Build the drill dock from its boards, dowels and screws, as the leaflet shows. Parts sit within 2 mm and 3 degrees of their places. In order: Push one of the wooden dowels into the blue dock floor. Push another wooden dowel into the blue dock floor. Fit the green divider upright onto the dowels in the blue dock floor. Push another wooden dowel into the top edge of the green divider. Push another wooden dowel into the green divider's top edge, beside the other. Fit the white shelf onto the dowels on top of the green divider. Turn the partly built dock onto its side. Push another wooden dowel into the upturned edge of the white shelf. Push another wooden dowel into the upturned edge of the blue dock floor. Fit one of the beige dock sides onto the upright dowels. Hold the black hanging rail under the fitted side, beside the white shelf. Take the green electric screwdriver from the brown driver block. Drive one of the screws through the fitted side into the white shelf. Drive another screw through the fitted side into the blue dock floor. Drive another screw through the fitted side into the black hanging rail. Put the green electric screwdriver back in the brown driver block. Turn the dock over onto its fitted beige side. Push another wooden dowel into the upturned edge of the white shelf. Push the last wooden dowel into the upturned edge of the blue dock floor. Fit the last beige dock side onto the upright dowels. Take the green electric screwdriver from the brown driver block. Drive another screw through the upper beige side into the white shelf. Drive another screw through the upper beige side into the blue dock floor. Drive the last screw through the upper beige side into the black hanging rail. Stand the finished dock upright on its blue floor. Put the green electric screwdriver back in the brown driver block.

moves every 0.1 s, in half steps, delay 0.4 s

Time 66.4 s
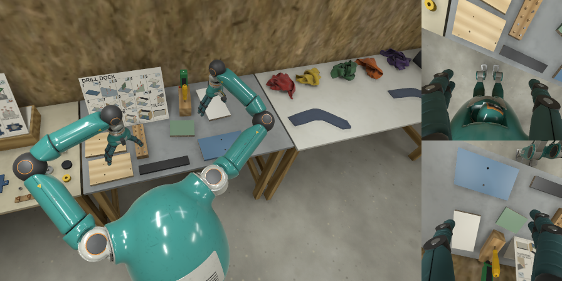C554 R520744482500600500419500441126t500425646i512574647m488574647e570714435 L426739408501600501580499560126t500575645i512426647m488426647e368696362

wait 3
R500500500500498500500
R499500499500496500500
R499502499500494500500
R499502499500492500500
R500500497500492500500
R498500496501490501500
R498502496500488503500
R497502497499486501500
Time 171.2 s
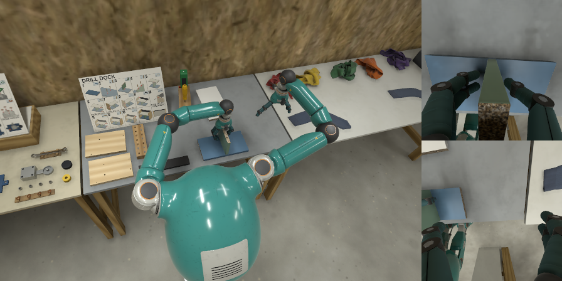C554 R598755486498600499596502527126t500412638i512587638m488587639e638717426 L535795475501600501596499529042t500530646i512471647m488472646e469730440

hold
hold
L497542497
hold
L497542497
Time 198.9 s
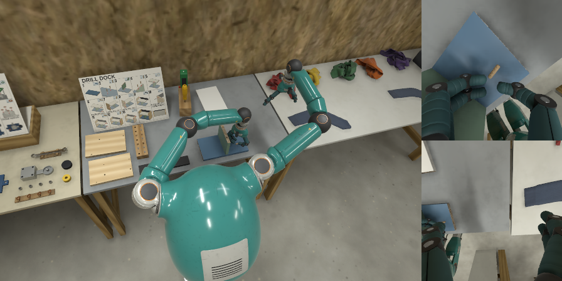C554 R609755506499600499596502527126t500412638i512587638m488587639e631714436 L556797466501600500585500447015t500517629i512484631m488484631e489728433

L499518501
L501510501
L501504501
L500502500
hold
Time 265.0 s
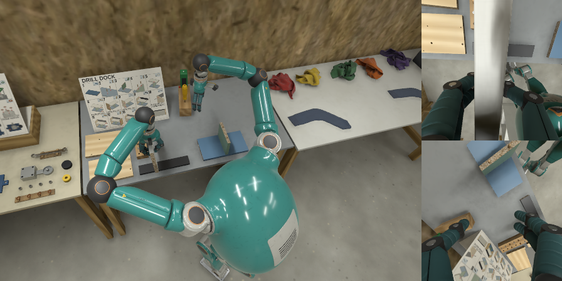C554 R503737480500600500479500402079t500451645i512547647m488547646e570708497 L453751417501600501596499529009t500514644i512488646m488488645e427707348

Lt500463476i500539471m500531483 B462459531
B462459531
B463460530
B463460530
B463461529
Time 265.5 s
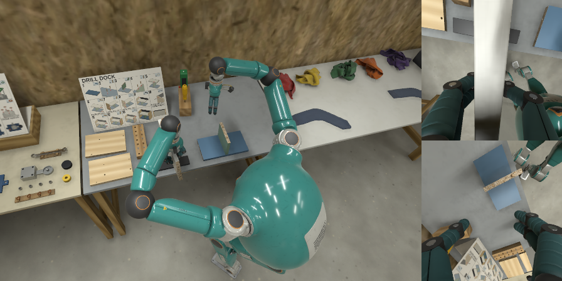C554 R520737477500600500490500400079t500451645i512547647m488547646e585708501 L478751408500600501592499540009t500514644i512488646m488488645e460707337

B464461529
B465462528
B466463528
B467464527
L500498500 B468466526
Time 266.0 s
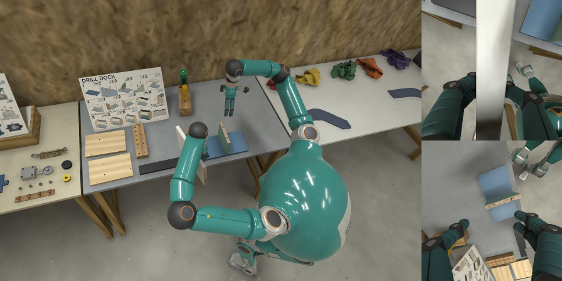C554 R537737475500600500502500400079t500451645i512547647m488547646e599708506 L503751402500600501586499551009t500514644i512488646m488488645e494707329

B469467525
B471469523
B472470522
B473472521
B475474520
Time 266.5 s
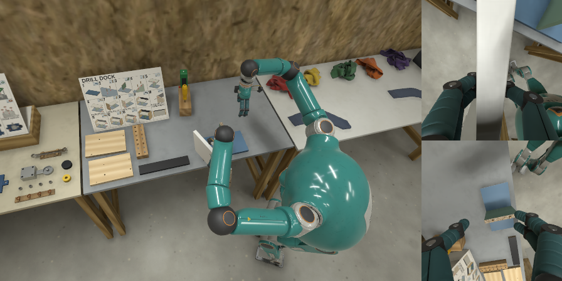C554 R553737475500600500512500401079t500451645i512547647m488547646e611708513 L527751399500600501580499559009t500514644i512488646m488488645e525707325

B477476518
B479478517
B481480515
B483482514
B485484512
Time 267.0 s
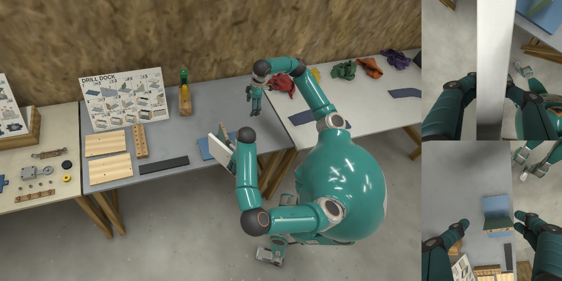C554 R566737477500600500521500402079t500451645i512547647m488547646e620708519 L546751399500600501575499566009t500514644i512488646m488488645e550707325

B487487510
B489489508
B492491507
B494493505
B496496503
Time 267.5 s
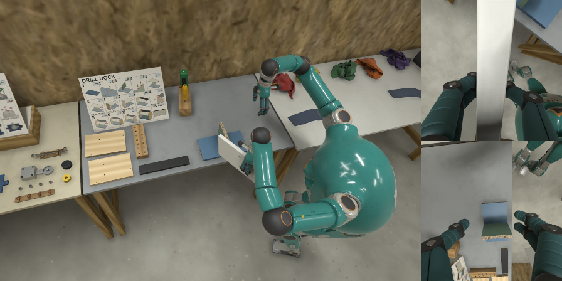C554 R574737478500600500526500403079t500451645i512547647m488547646e626708524 L559751400500600501571499570009t500514644i512488646m488488645e567707326

hold
hold
Li500539470
hold
hold
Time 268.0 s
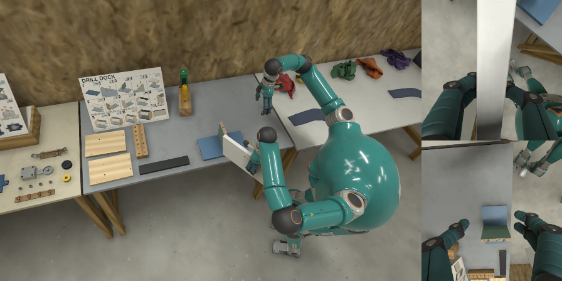C554 R577737479500600500528500404079t500451645i512547647m488547646e629708526 L564751400500600501570499572009t500514644i512488646m488488645e574707327

hold
hold
R482500487492502506500e503496500
R465498474484504515500e504490498
R447498460477504523500e500500500
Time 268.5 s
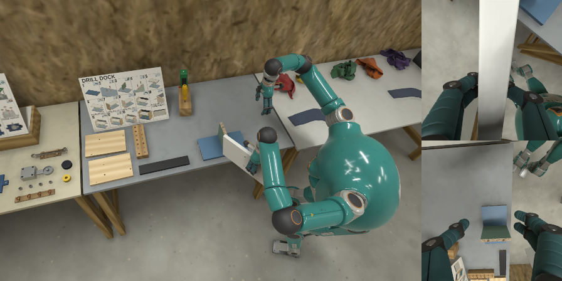C554 R577737479500600500528500404079t500451645i512547647m488547646e629708526 L564751400500600501570499572009t500514645i512488646m488488645e574707327

R434498451470506527500e496510502
R426500447466506529500e487526502
R425496449466506532500e486532504
R427490453466508532500
R430480456466508532500
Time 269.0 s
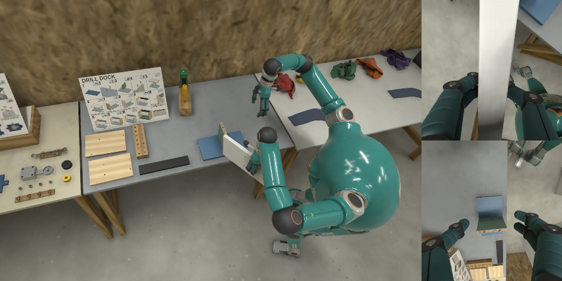C554 R570736474490599490527493404079t500451645i512547647m488547646e629707525 L564751400500600501570499572009t500514645i512488646m488488645e574707327

R430476461466508532500
R432472466466508532500
R433468470466508532500
R435464474468508533500
R437462481469510531500e496518502
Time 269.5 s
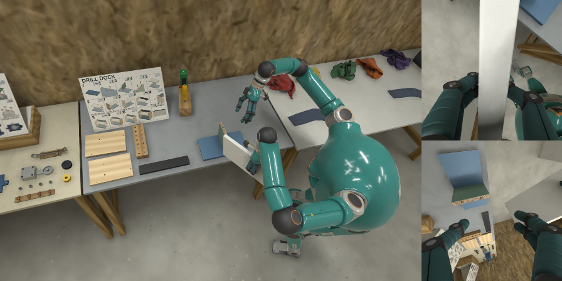C554 R549734460463585462526470408079t500451645i512547647m488547646e625714525 L564751400500600501570499572009t500514645i512488646m488488645e574707327

R440458486468510530500e497518503
R444454493468510533500e495524503
R447454496468510533500
R451460501469510531500
R454454510469510531500
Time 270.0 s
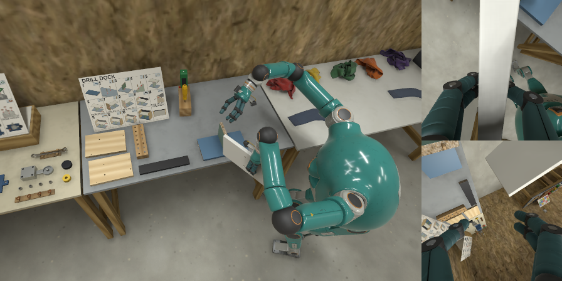C554 R530724451438556445530452418079t500451645i512547647m488547646e622721525 L564751400500600501570499572009t500514645i512488646m488488645e574707327

R458456516469510531500
R463460520469510531500
R470466524472508531500
R476472524473506530500
R487484515480502522500
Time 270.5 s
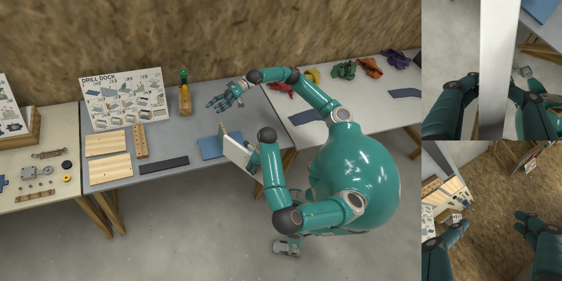C554 R516710451422518440539439431079t500451645i512547647m488547646e620728525 L564751400500600501570499572009t500514645i512488646m488488645e574707327

R495496506487498515500e497528497
R503510494493492507500e485558487
R506526484499486501500e479582476
R512546478503480494500e487576478
R518566471511476485500e495544488
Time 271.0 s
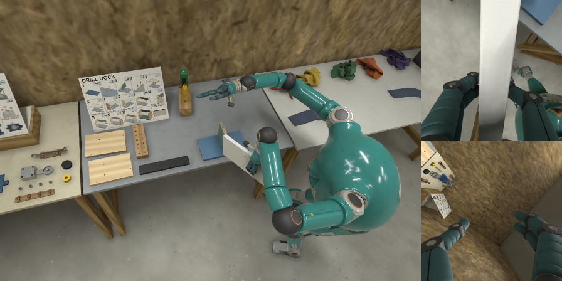C554 R509701457419482444552436444079t500451645i512547647m488547646e618737524 L564751400500600501570499572009t500514645i512488646m488488645e574707327

R521586468519478476500
R519590476524484470500
R515586489529492467500
R511576502531500469500
R515562511531506471500
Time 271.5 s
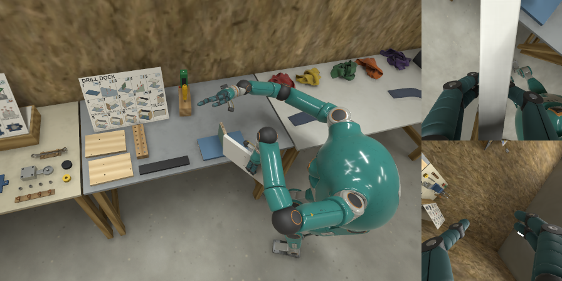C554 R511711453427485434558434452079t500451645i512547647m488547646e615752521 L564751400500600501570499572009t500514645i512488646m488488645e574707327

R525552511531506471500
R537544509532502473500e512446513 L500498506503498503500
R550540507534496471500 L495498520510492507500
R560534505534492471500 L492498536518486510500
R568532505532488470500 L490498553525480514500
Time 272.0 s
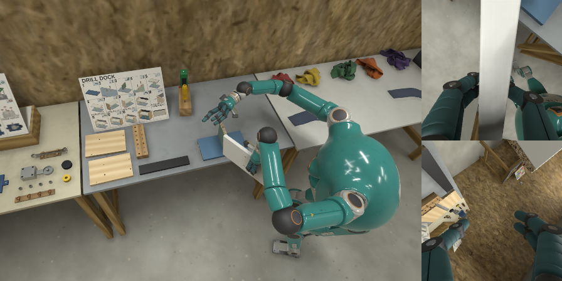C554 R515734450431522431542434437079t500451645i512547647m488547646e618746524 L564751400500600501570499572009t500514645i512488646m488488645e574707327

R574528510532486470500 L489498563531476514500
R577524516534484471500 L487498566535476512500
R578520521532486473500 L486498563536478511500
R578516527532488473500e510460504 L488500562537478509500
R578514532534490471500 L488500562537478506500e496512499
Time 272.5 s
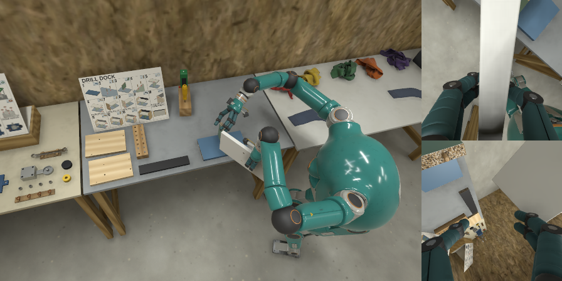C554 R529746452445559441529447420079t500451645i512547647m488547646e621734527 L562751408493599512562495578009t500514645i512488646m488488645e574707327

R577508540535490473500 L489500560539482505500e496512499
R578502545537492474500 L488500559541482502500e496514499
R576502550537494474500 L488506556541484499500e492528500
R572494551535494475500 L486502555542486498500e490534499
R565490550533496478500 L487502553541486496500e490532502
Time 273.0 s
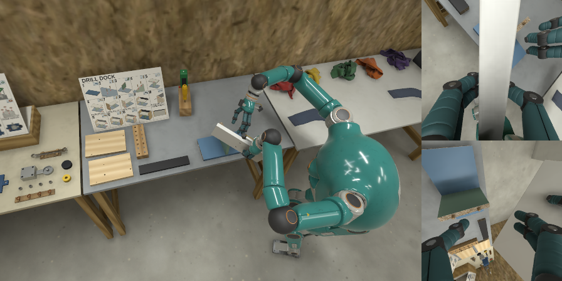C554 R551752459470586459527467410079t500451645i512547647m488547646e624725528 L558752426480590540545472585009t500514645i512488646m488488645e572711329

R553490542527498481500 L489504552541488493500
R539492532520498486500 L490506550542488492500t500463476i500540469m500530483
R524496519514498491500 L489506549542490492500
R512498508 L489504549541492491500
R503500500503500497500 L490506547541492491500
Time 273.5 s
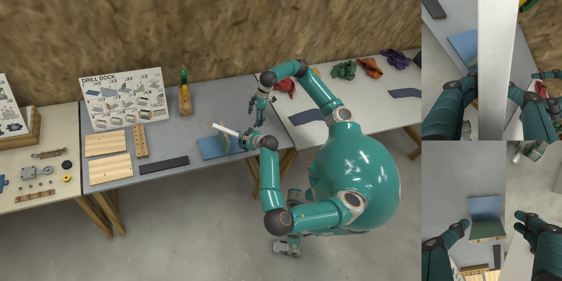C554 R572752473492599489528492404079t500451645i512547647m488547646e628717529 L555752442473570566532441574009t500514645i512488646m488488645e570717329

R500500500 L490508544542492489500
L490510542540494488500
L492510539539496489500
L493510534536496489500
L496510526532498491500
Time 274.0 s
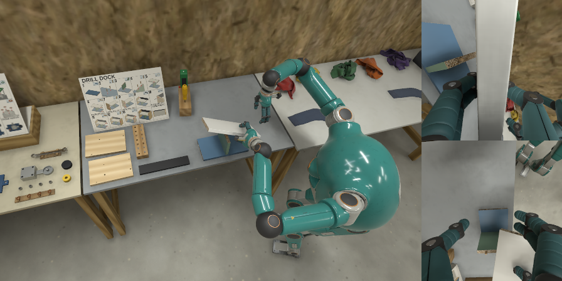C554 R578751478500600500528500404079t500451645i512547647m488547646e629715529 L552753456472543586519415549009t500514645i512488646m488488645e566734332

L497506519527498494500
L499508513522498493500e524580519
L498512509519500493500e529580518
L499524507517500496500e533580517
L500532506513500498500e535570515
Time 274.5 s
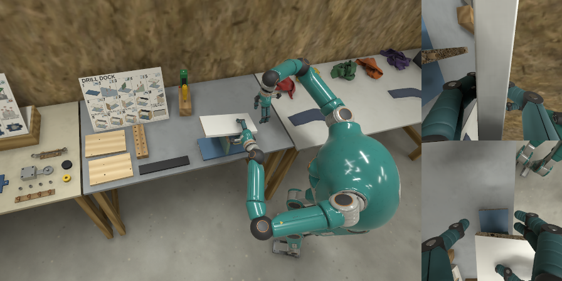C554 R578751478500600500528500404079t500451645i512547647m488547646e629715529 L549756466472515595506402517009t500514645i512488645m488488645e568761337

L500536503e530556511
L500528500e522536506
L500516500e511516502
Le501502501
hold
